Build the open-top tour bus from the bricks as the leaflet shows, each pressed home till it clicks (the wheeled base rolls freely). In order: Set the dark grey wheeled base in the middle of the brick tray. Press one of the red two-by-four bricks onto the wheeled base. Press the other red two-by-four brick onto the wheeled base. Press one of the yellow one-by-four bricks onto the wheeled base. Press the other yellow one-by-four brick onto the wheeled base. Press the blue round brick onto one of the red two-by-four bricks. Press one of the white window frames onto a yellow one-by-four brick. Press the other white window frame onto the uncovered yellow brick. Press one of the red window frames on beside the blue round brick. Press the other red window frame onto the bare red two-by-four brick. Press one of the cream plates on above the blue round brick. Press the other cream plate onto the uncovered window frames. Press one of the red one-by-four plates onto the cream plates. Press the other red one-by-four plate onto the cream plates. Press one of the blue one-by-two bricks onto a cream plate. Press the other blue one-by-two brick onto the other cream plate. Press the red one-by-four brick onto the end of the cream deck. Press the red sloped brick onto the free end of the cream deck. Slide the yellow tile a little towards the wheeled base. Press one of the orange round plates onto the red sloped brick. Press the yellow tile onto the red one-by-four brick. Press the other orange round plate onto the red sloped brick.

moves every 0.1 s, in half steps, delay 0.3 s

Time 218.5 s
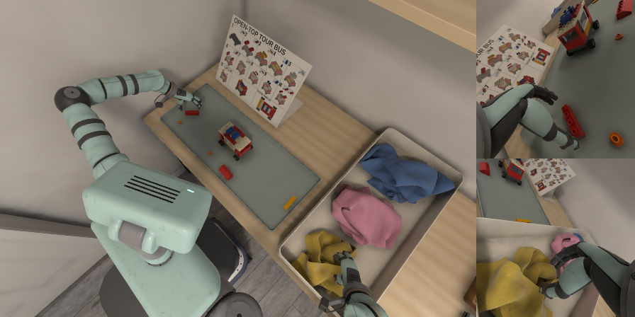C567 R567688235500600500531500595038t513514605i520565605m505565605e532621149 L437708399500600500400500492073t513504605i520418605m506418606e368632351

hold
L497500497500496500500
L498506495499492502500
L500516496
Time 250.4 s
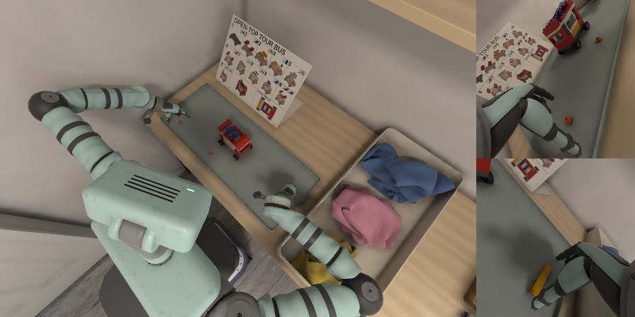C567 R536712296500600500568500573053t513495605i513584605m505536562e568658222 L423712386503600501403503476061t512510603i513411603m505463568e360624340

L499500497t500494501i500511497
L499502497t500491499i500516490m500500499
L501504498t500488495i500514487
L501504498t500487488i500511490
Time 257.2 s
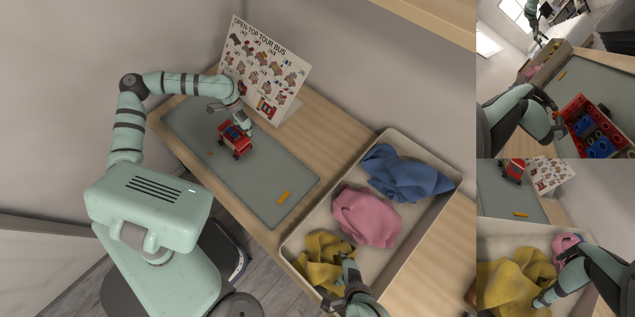C567 R568688234500600500530500595053t513495605i513584605m505536562e532619150 L499689351502600498431503572005t515474591i515450592m505462553e411638367

L498498499
R498498499
hold
L496498500
L495498502
L497498501
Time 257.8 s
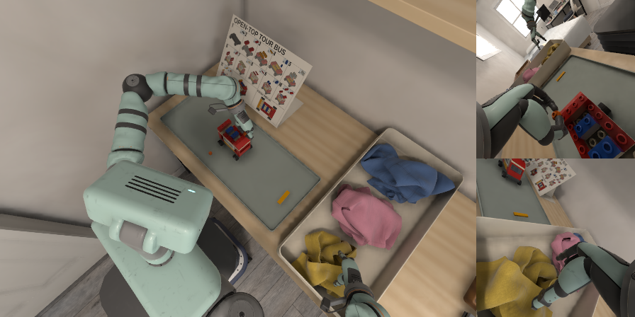C567 R568688234500600500530500595053t513495605i513584605m505536562e532619150 L499689351501600498432503573005t515474591i515450592m505462553e413638367

hold
hold
L497502497500500496500
L495504496499500493500
L495504497497500497500
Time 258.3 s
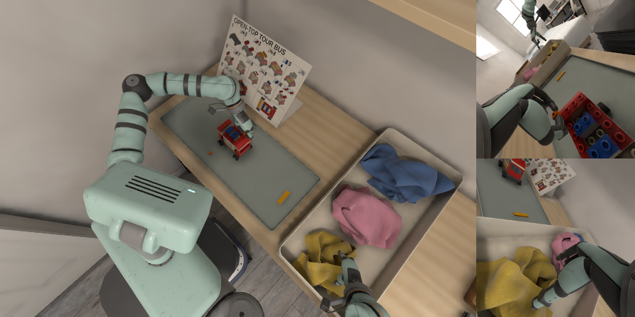C567 R568688235500600500530500595053t513495605i513584605m505536562e532619150 L499690351501600498432503573005t515474591i515450592m505462553e412638367

L498502499
L498504499
L498504499
hold
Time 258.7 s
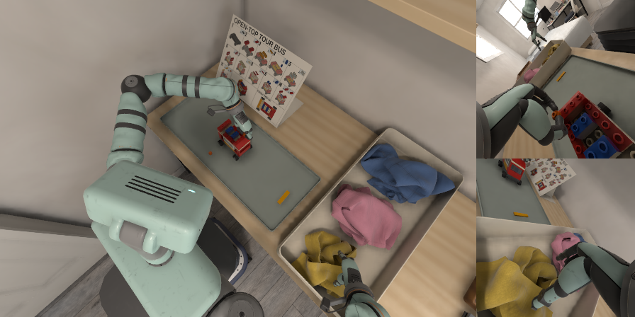C567 R568688235500600500530500595053t513495605i513584605m505536562e532619150 L499691351504600497432505573005t515474591i515450592m505462553e411640368

hold
L498500499t501497499i501503499
Lt500499500i500501500
Lt500501500i500499500
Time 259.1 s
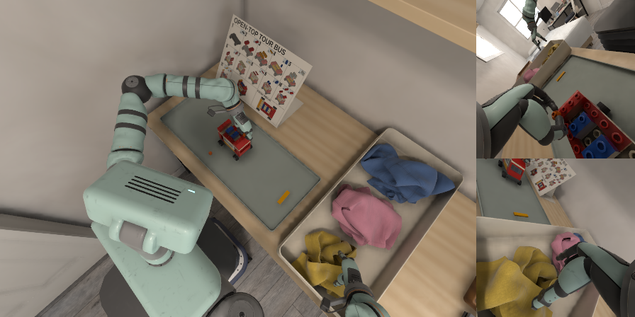C567 R568688234500600500530500595053t513495605i513584605m505536562e532619150 L499692351504600496432505573005t514474591i515450592m505462553e411640368

Lt500502500i500498500
L498496499t500503500i500497500
Lt499504500i499497500
L498494499t499506500i499493500m500501503
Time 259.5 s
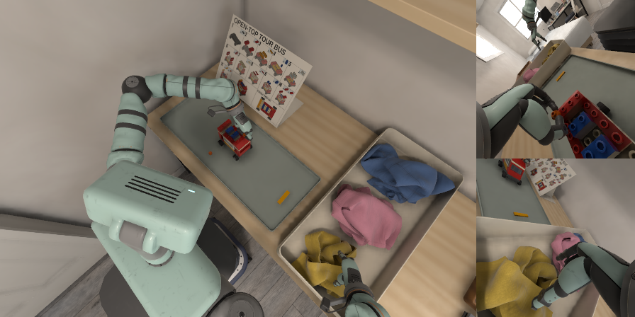C567 R568688235500600500530500595053t513495605i513584605m505536562e532619150 L499692351504600496432505573005t515474590i515450592m505462553e411640368

L498494499t499503500m500501506
L498490499m500501506e503492499
L499486497m500500505
L503482495502500501500m500500504
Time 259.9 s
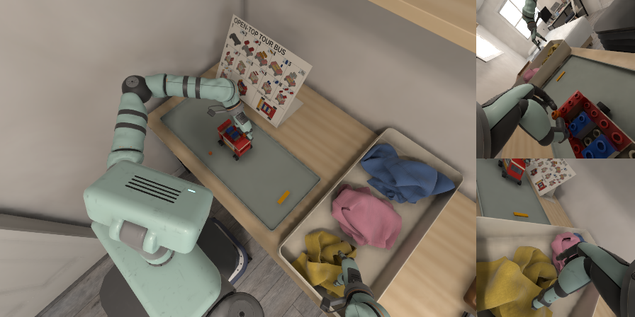C567 R568688235500600500530500595053t513495605i513584605m505536562e532619150 L499692351504600496432505573012t514478590i514445592m505463553e411640368

L509482491505500504500
L515488487506500507500
L517494486505500504500m500500501
L509498491
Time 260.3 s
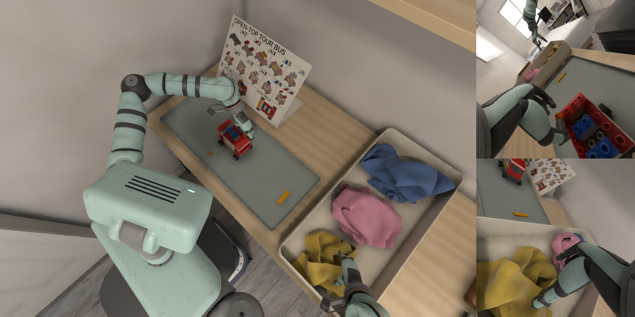C567 R568688235500600500530500595053t513495605i513584605m505536562e532619150 L499689351504600497432505573015t514479590i514441592m505464560e412638367

L500498496502500501500
hold
hold
L497502501
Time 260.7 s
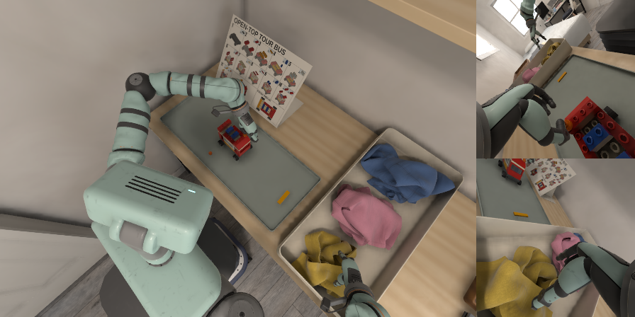C567 R568688234500600500530500595053t513495605i513584605m505536562e532619150 L502688348500600500432500573014t514479590i514441592m505464562e416637367

L497504501498500499500
L497506501
L498508499
L498510499
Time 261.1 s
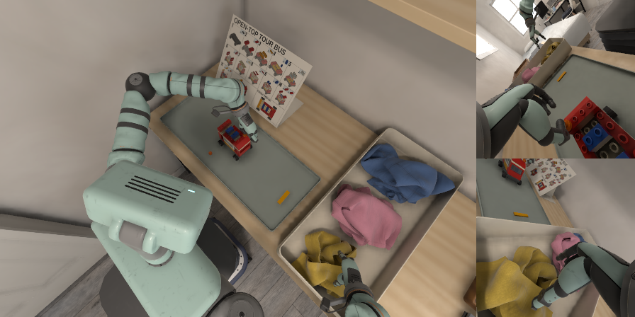C567 R568688234500600500530500595053t513495605i513584605m505536562e532618150 L502688348500600501432500573014t514479590i514441592m505464562e416637367

L498508499t501501501
hold
Lt501502502
L497506501
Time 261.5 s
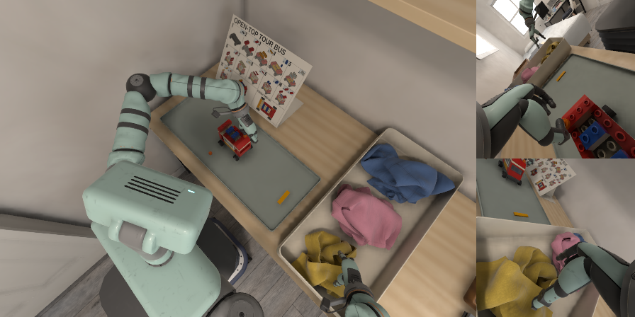C567 R568688234500600500530500595053t513495605i513584605m505536562e532618150 L502690348500600500432500573014t514479589i514441592m505464562e416638367

Lt501503503
hold
hold
Lt500504504
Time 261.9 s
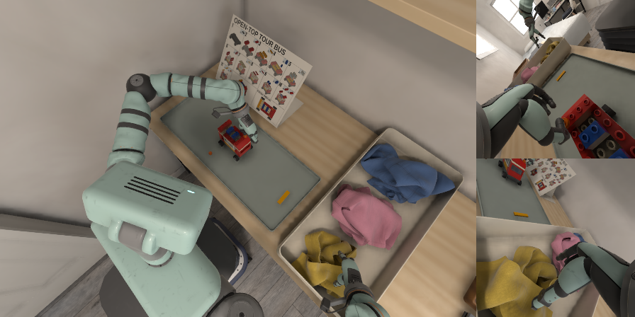C567 R568688234500600500530500595053t513495605i513584605m505536562e532619150 L502690348500600500432500573013t514478589i514441592m505464562e416638367

hold
L498504499
L498500499
L497496501
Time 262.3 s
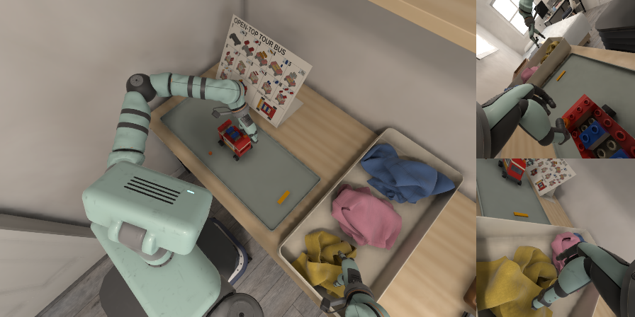C567 R568688234500600500530500595053t513495605i513584605m505536562e532619150 L502690348500600500432500573014t514479589i514441592m505464562e416638367

L497492501
L496486498
L496480498
L506476487t500498498
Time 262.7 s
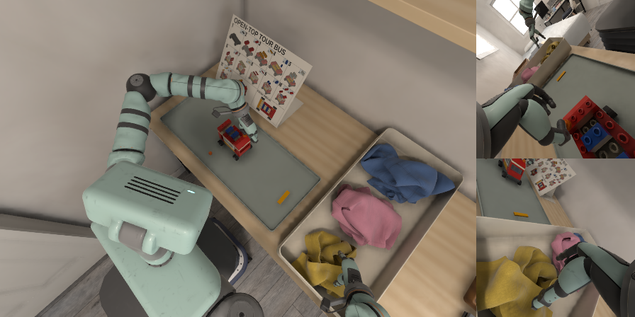C567 R568688234500600500530500595053t513495605i513584605m505536562e532619150 L502690348500600500432500573016t514481591i514441592m505464562e416638367

L519480469500498500500
L533484447e537486495
L547488427498498499500e554486492
L552496416e562490489
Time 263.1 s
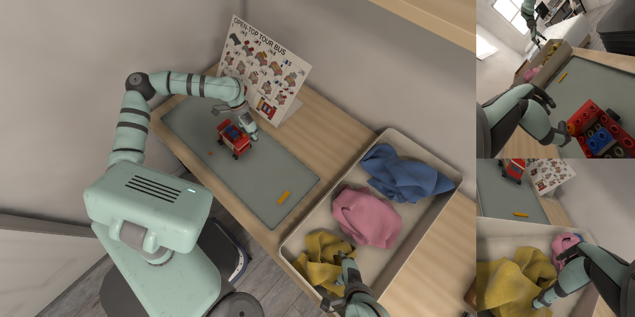C567 R568688235500600500530500595053t513495605i513584605m505536562e532619150 L503686348500600500432500573017t514482593i514441592m505464562e416636367

L553504414499498497500
L554514417499496497500t500499500
L552522416
L550530420
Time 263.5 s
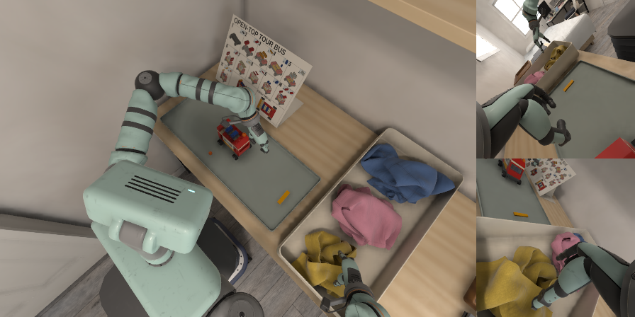C567 R568688235500600500530500595053t513495605i513584605m505536562e532618150 L513684333500600499431500572016t514481591i514441592m505464562e427633365

L549538422499496497500
L545548426e570518468
L542558433499496497500e567522465
L534566445
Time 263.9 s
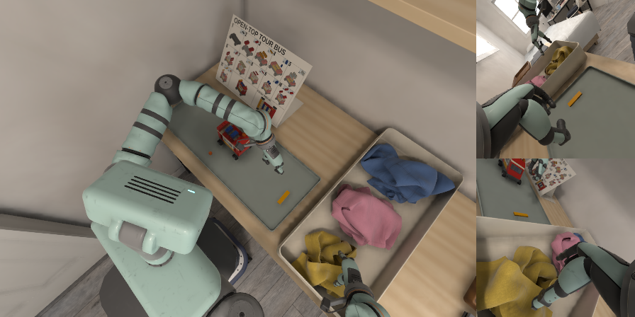C567 R568688234500600500530500595053t513495605i513584605m505536562e532618150 L523688317500600499430501571015t514480591i514441592m505464562e443634361

L526570457499498497500
L516566474499498497500
L505552489499496497500
L500534496
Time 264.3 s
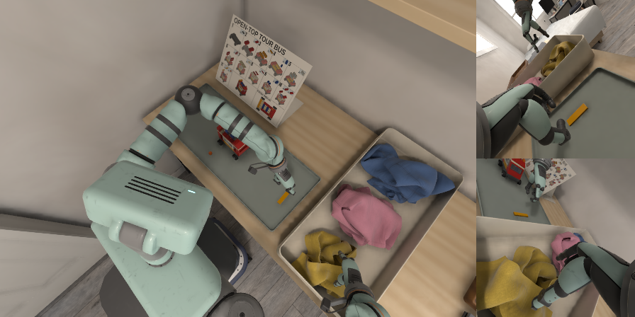C567 R568688234500600500530500595053t513495605i513584605m505536562e532618150 L534702300501600498428502569015t514480591i514441592m505464562e457639353

hold
hold
hold
hold
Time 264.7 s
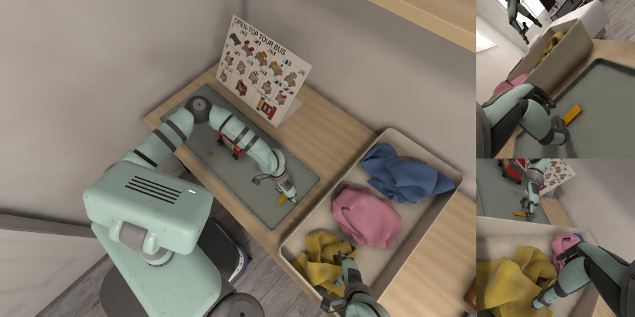C567 R568688234500600500530500595053t513495605i513584605m505536562e532618150 L537714296502600498427503568015t514480591i514441592m505464562e462646350

L496514500
L495530502
L497526501
L497518501
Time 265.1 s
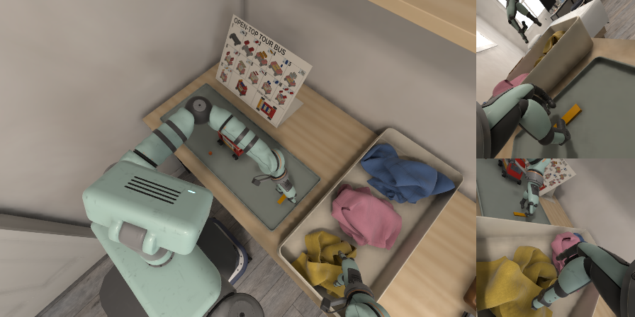C567 R568688234500600500530500595053t513495605i513584605m505536562e532618150 L537715296502600498426503568015t514480591i514441592m505464562e462646350

L496510500
L496504498
L498502499e506498496
Le506498496
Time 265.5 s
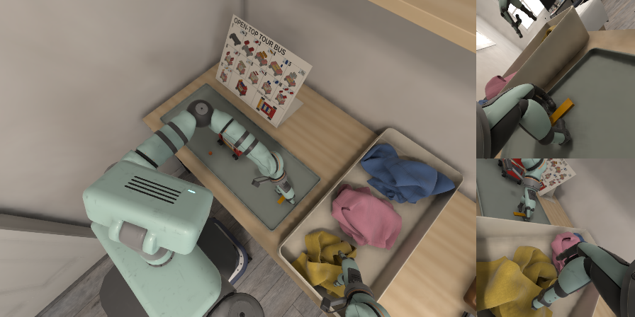C567 R568688234500600500530500595053t513495605i513584605m505536562e532618150 L537721296502600498426503568015t514480591i514441592m505464562e462650350

hold
hold
Lt500496500i500505500
hold
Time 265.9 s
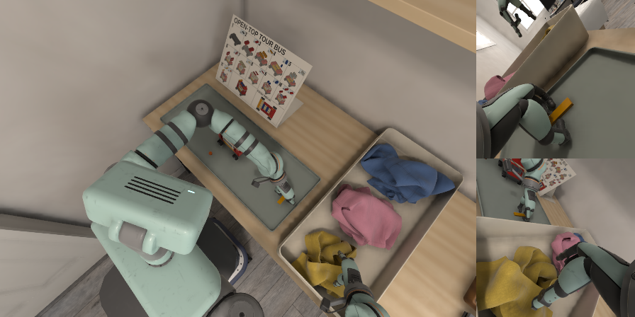C567 R568688234500600500530500595053t513495605i513584605m505536562e532618150 L537721296502600498426503568015t514480590i514441592m505464562e463650350

Lt500496500
Li501505500
Lt501497500i501505500
Lt500497500i500505500
Lt500497500i500505500
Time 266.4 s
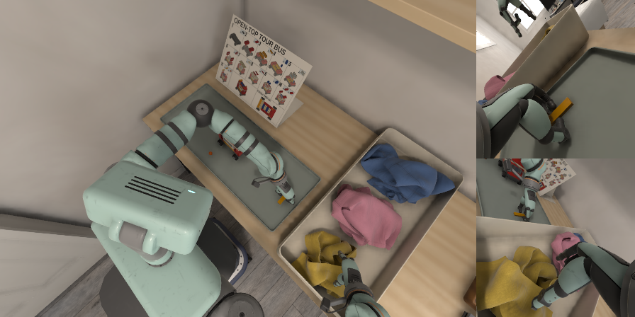C567 R568688234500600500530500595053t513495605i513584605m505536562e532618150 L537721296502600498426503568011t514477590i514445592m505464562e463650350

Lt500499500i500501500
Lt500499499i500503499
Lt500496498i501505497m500500498
L496500500t501494497i502507496m500500497
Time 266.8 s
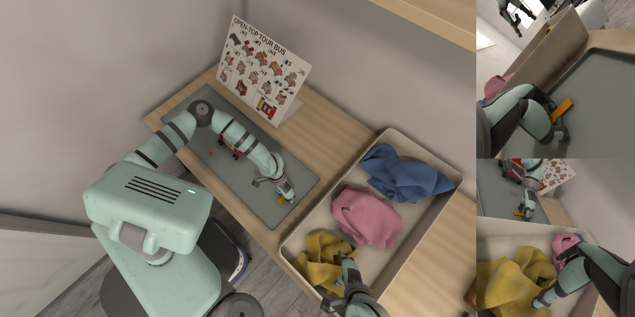C567 R568688234500600500530500595053t513495605i513584605m505536562e532618150 L537721296502600498426503568006t514475590i515449592m505464562e463650350

Li501506497
Lt501493498i501507497m500500497
hold
Lm500500497
L497498501
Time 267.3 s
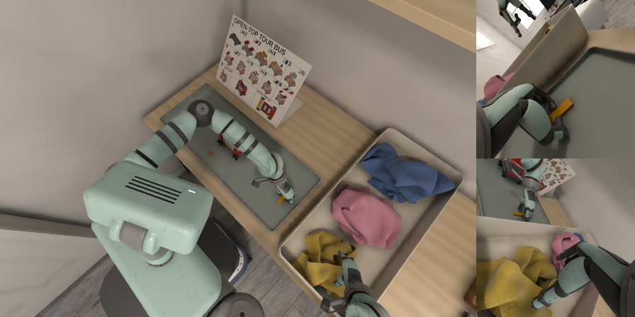C567 R568688234500600500530500595053t513495605i513584605m505536562e532618150 L537721296502600498426503568005t515474590i516450591m505464559e463650350

hold
Lt501493497m500500497
hold
hold
L498496499
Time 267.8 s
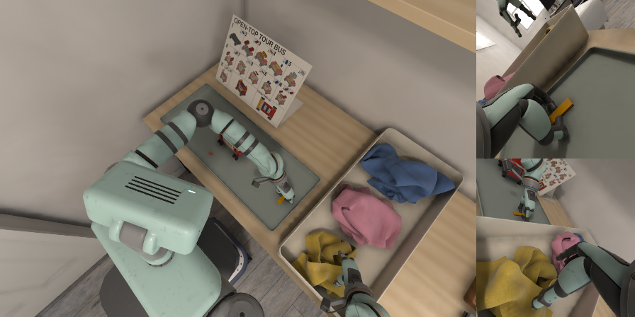C567 R568688234500600500530500595053t513495605i513584605m505536562e532618150 L537721296502600498426503568005t514474590i515450591m505464556e463650350

R491490509500496500500 L498490499m500499499
R480480524500488500500 L496482498
R466474544500482500500 L495470502
R454474567500478500500 L491456505
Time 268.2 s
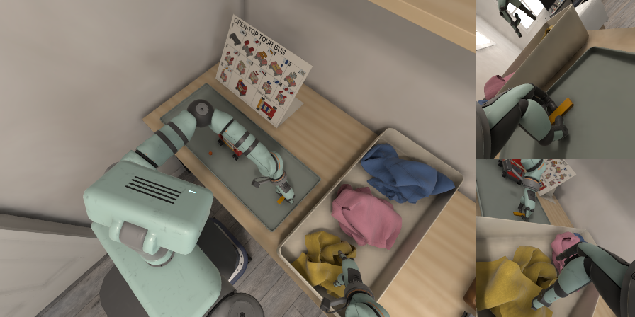C567 R568688234500600500530500595053t513495605i513584605m505536562e532618150 L537721296502600498426503568005t515474590i515450591m505464554e463650350

R444480582500476500500 L482442516500502500500
R439484589502476501500 L469430534
R438486592503476499500 L458430549500502500500
R438488592503476499500 L448438555
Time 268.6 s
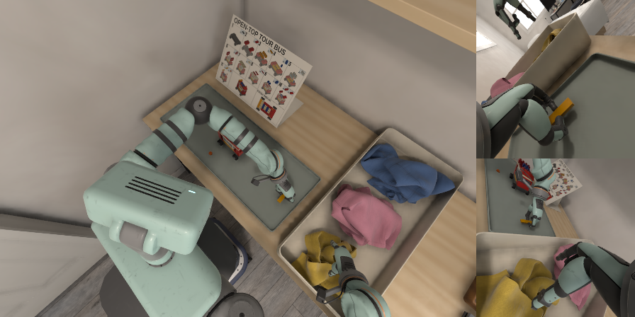C567 R562684244500600500518500598053t513495605i513584605m505536562e538620153 L536715297502600498426503568005t515474590i515450591m505463553e461646351

R437490590502476501500 L443446562500502500500
R437490590500476500500e564534609 L441454565499504502500
R437492590500476500500e553528619 L438462568
R438494590503476499500e539526620 L437466570e421488523
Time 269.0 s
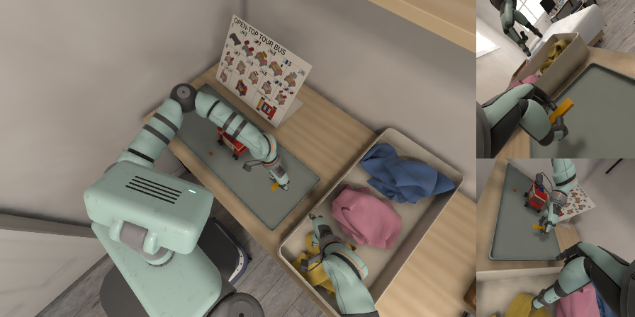C567 R549681264500600500500500600053t513495605i513584605m505536562e555629168 L528701307503600498427503569005t515474590i515450591m505463553e449638358

R439496589503476499500 L436470572500502500500
R439494589502476501500 L436470572
R437498588502476501500 L434478571499502502500
R437500588503476499500 L436480572501504503500
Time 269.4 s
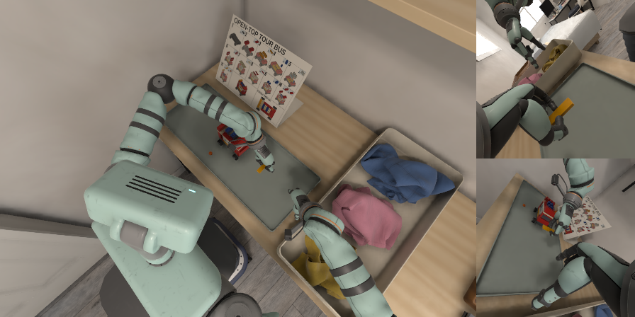C567 R537680282500600500484500599053t513495605i513584605m505536562e567635193 L517694320502600498428503570005t515474590i515450591m505463553e432635365

R439500589502478501500 L436482572
R441500590502476501500 L436486572e440494496
R441502590503476499500 L435488574500502500500
R440504587503476499500 L436490572
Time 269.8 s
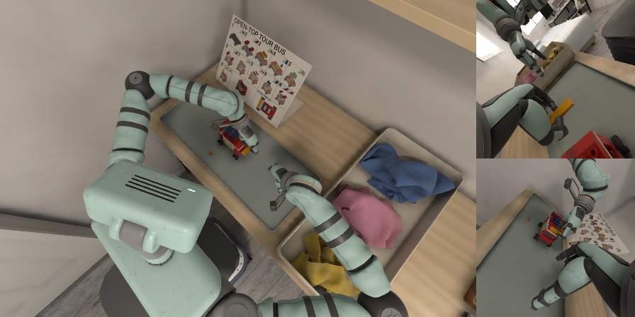C567 R522680304500600500464500593053t513495605i513584605m505536562e568639219 L502688338502600498430503571005t515474590i515450591m505463553e414635367

R446508579502476501500 L440496567499502502500
R456508566502476501500 L449500558
R468510549504478502500 L460504543502502501500
R480512533504482502500 L473508529502502501500
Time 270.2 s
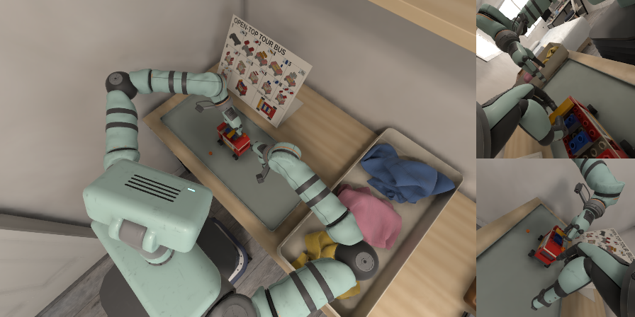C567 R509681325500600499447501585053t513495605i513584605m505536562e561643244 L488686354503600498431503572005t515474590i515450591m505463553e400634366

R490514517502488501500 L486508516
R497514505 L494504504
R501512498
R500508496
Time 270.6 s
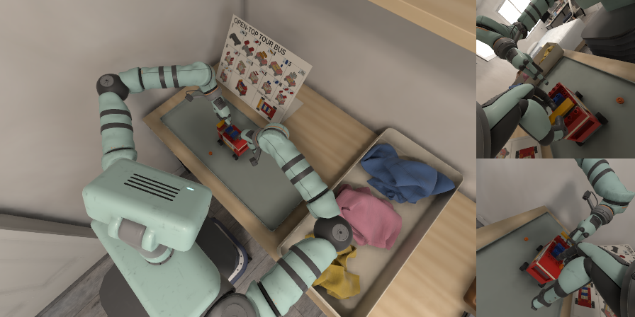C567 R501684337499600500434500575053t513495605i513584605m505536562e552647256 L478687365503600498432503573005t515474590i515450591m505463553e394635364

R500504496
hold
hold
R501496498
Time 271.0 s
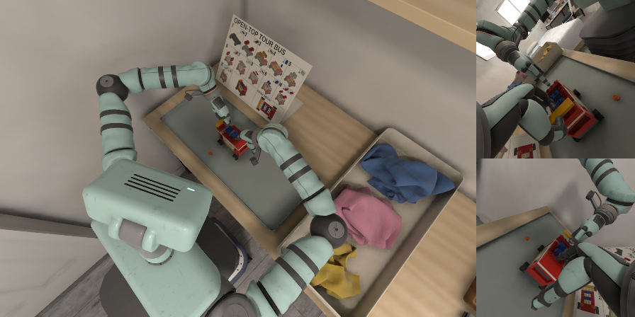C567 R501687338499600500432500573053t513495605i513584605m505536562e552650257 L478688366502600498432503573005t515474590i515450591m505463553e394635364

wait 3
R500496496 L501494494
hold
R500498496
hold
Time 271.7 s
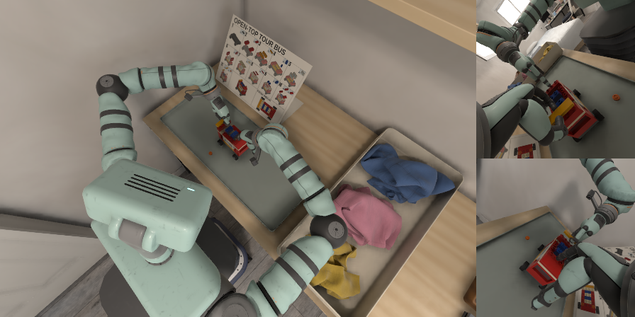C567 R501688338499600500432499573053t513495605i513584605m505536562e552650257 L478688366502600498432503573005t515474590i515450591m505463553e394635364

hold
L503508499
L503516499499502502500
L503512497
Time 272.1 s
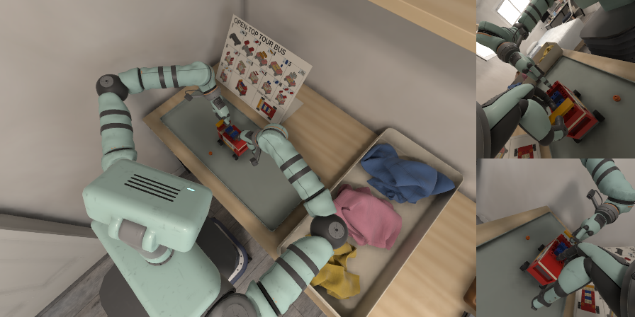C567 R501688338499600500432499574053t513495605i513584605m505536562e552650257 L478688365502600498432503573005t515474590i515450591m505463553e394635364

L502506496
L499504497
R500496496 L499502497
hold
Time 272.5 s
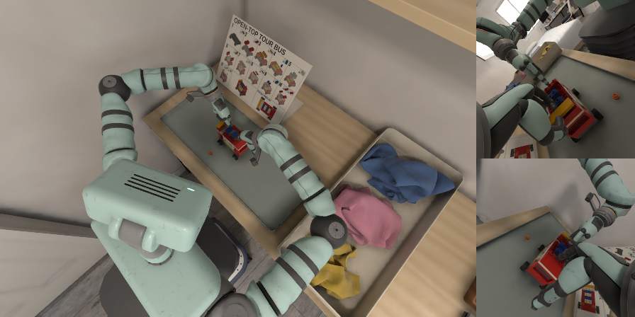C567 R501688338499600500432500574053t513495605i513584605m505536562e552650257 L478691366501600497432503574005t515474590i515450591m505463553e395636365

hold
hold
Lt500496499i501505498
L499496497t500499500i500501500
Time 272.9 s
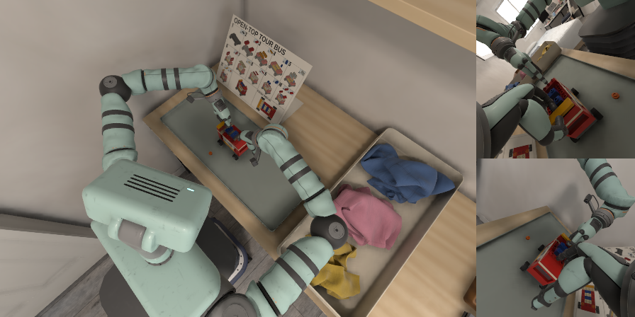C567 R501688337499600500432499574053t513495605i513584605m505536562e552650257 L478692366501600497432503574005t515474590i515450591m505463553e395637365

Lt500501500i500499500
Lt500502500i500498500
Lt500503500i500498500
Lt500503500i500497499
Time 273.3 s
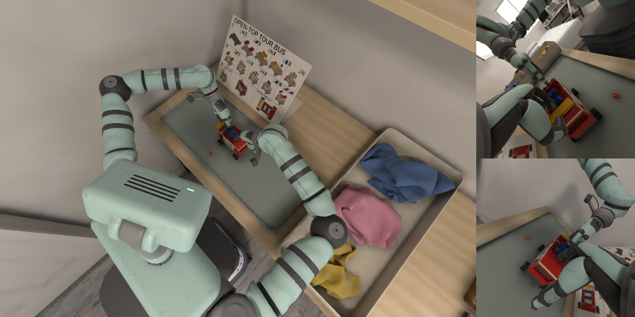C567 R501688337499600500432499574053t513495605i513584605m505536562e552650257 L478692366501600497432503574006t515474590i515450592m505463553e395637365

Lt499505500i499493500m500501503
L501494498t499502500i499494500m500500505
L501490498m500500505
L500486496m500500505
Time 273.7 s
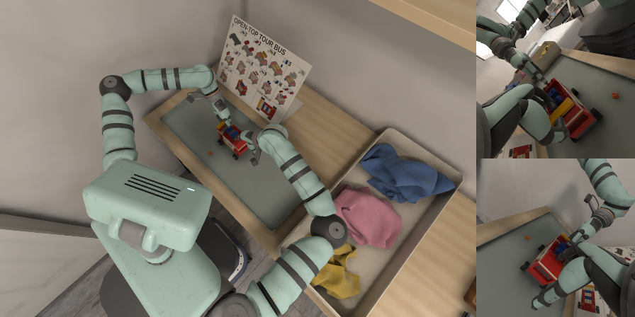C567 R501688338499600500432499574053t513495605i513584605m505536562e552650257 L478692366501600497432503574010t515477590i515447591m505463553e395637365

L504484491502500501500m500500505
L509486484504500502500e514490502
L513492482504500502500
L513496482
